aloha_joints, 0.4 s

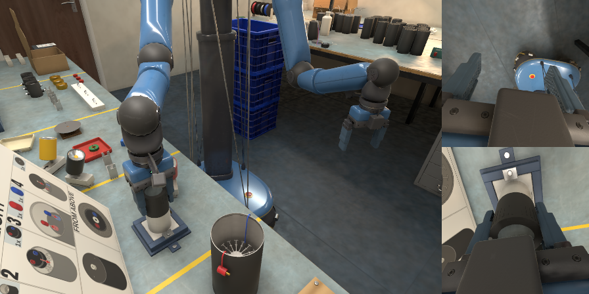R joints 2 49 47 0 -95 148, 696 -236 99, 0 0 -100, -50 87 0, 57. L joints 19 21 94 0 -115 -19, 524 364 94, 0 0 -100, 0 -100 0, 94. Torso joints 658. Base. Camera 1173 -142 560, -82 10 -56, 13 99 -1
[0.324, 0.366, 1.641, 0.000, -2.008, -0.324, 1.00, 0.033, 0.848, 0.819, 0.000, -1.665, 2.586, 0.61, 0.658, 0.000, 0.000, 0.000]

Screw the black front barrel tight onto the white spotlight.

[0.324, 0.366, 1.641, 0.000, -2.008, -0.324, 1.00, 0.033, 0.843, 0.830, -0.002, -1.664, 2.625, 0.81, 0.658, 0.000, 0.000, 0.000]
